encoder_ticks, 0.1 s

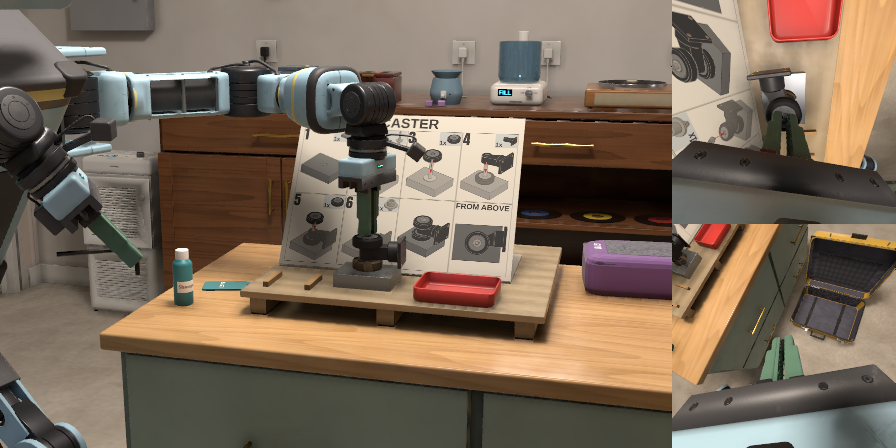R joints 150 36 -115 122 -107 40 48, 515 -38 872, 41 49 -77, 76 -65 0, 4. L joints 125 71 -90 88 90 -89 17, 525 496 801, 0 -1 -100, -1 -100 1, 9. Torso joints 277. Base. Camera 1309 -791 1154, -54 81 -23, 84 55 -1
3759,2453,743,3439,831,2505,2593,4,3470,2858,1019,3049,3074,1034,2236,9,277,0,0,2048

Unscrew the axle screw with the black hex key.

3757,2453,742,3439,829,2504,2594,0,3461,2858,1027,3048,3070,1034,2564,0,278,0,0,2048
